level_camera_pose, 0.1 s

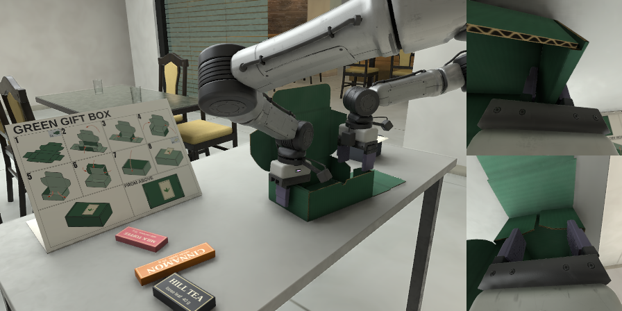R 334 372 973, -1 100 0, 53 0 -85, 74. L 127 426 858, -8 100 -5, -84 -10 -53, 24. Base. Camera 458, -1 33 94, 100 3 0
R584593493499600500553500415074 L532606465492600495416490447024 B500500500

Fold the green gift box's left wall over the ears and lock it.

R584596494500600500553500415075 L532608464499600501415500447015
